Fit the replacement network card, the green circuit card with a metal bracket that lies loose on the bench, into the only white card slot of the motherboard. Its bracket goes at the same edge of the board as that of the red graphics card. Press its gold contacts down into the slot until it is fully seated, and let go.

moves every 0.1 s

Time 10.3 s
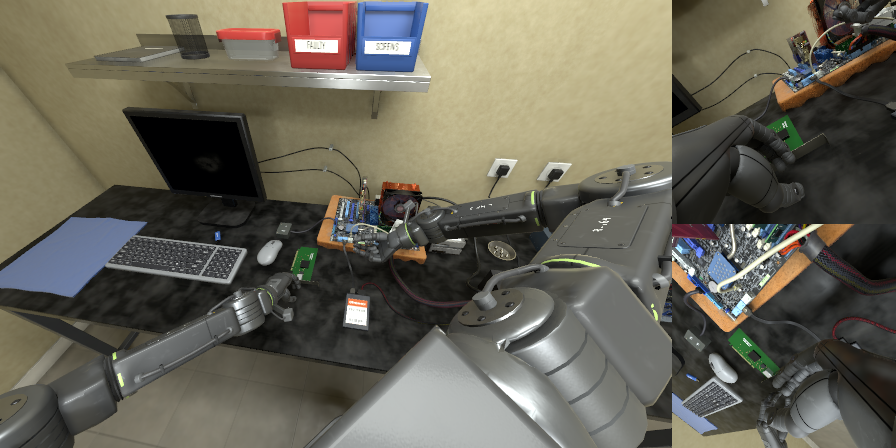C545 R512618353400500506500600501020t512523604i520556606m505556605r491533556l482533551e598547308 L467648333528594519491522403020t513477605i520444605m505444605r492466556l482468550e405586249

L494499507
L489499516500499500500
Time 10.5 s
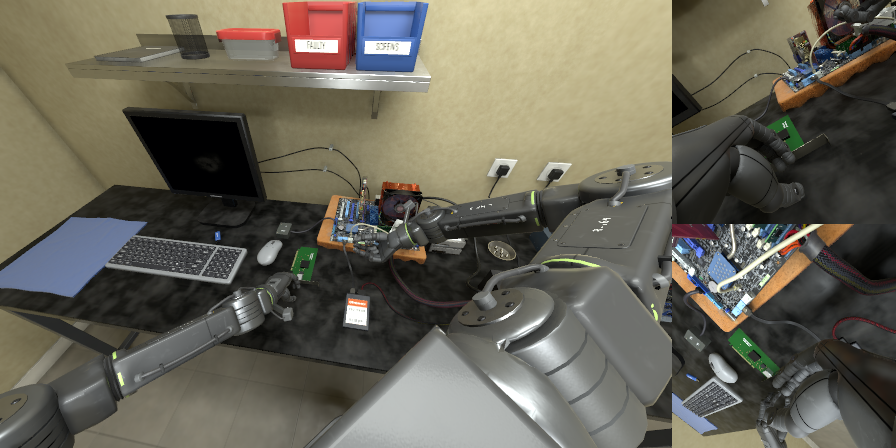C545 R512618353400500506500600501020t512523604i520556606m505556605r491533556l482533551e598547308 L467648334528594519491522403020t513477605i520444605m505444605r492466556l482468550e405586250

L484499525
L482499529500498500500
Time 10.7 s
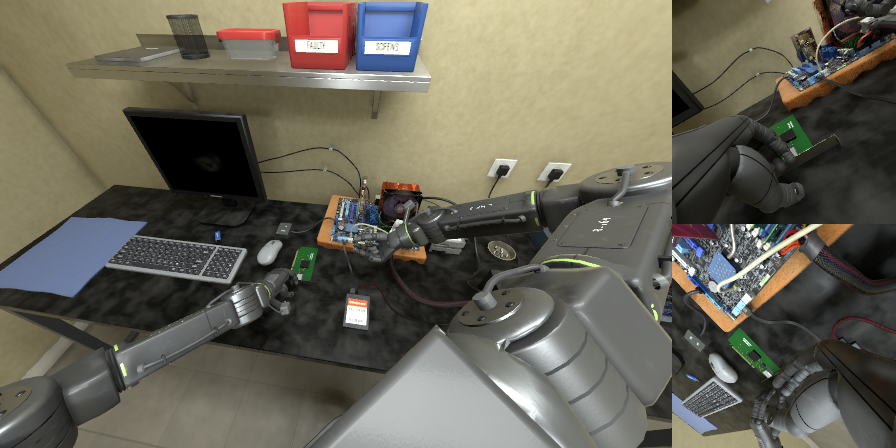C545 R512618353400500506500600501020t512523604i520556606m505556605r491533556l482533551e598547309 L465648338528594519492522403020t513477605i520444605m505444605r492466556l482468550e407584252

L482499528
L484499524
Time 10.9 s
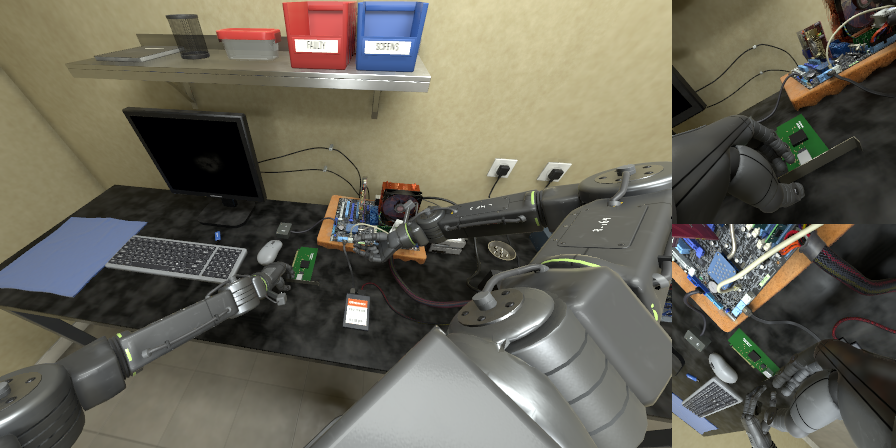C545 R512618353400500506500600501020t512523604i520556606m505556605r491533556l482533551e598547308 L461648343528594519493521403020t513477605i520444605m505444605r492466556l482468550e409582255

L489499515
L495498507
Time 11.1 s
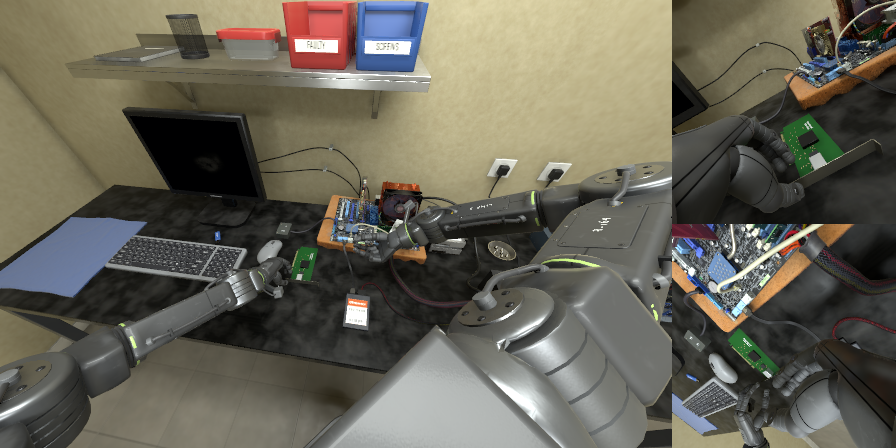C545 R512618353400500506500600501020t512523604i520556606m505556605r491533556l482533551e598547308 L459648346528594519493522403020t513477605i520444605m505444605r492466556l482468550e410580257

hold
hold
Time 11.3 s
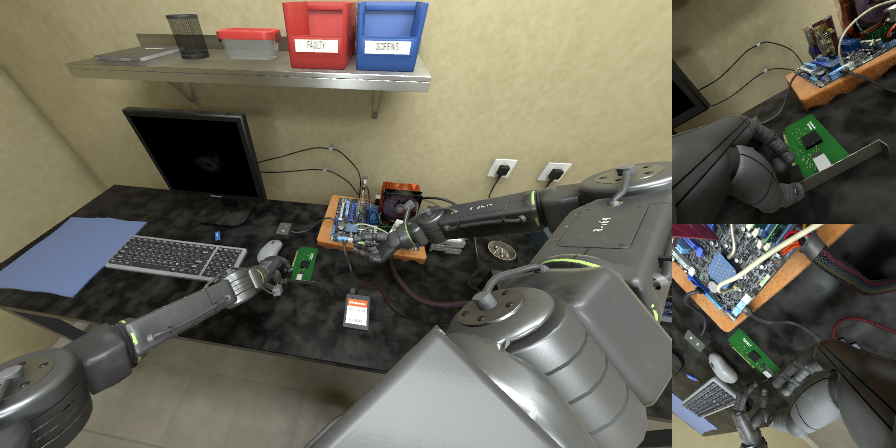C545 R512618353400500506500600501020t512523604i520556606m505556605r491533556l482533551e598547308 L459648347527594519493522403020t513477605i520444605m505444605r492466556l482468550e411580257

hold
hold
